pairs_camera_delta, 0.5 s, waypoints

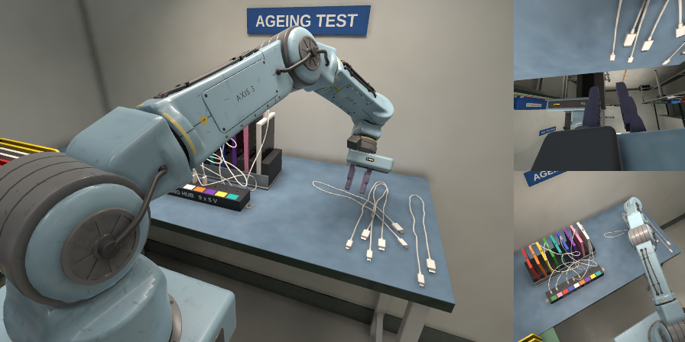R 232 36 717, -30 95 -7, 92 26 -30, 23. Camera 1271, 0 -89 -45

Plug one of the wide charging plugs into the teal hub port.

position x=+44 y=+52 z=+7 rotation rx=-8.2 ry=+8.4 rz=+1.0
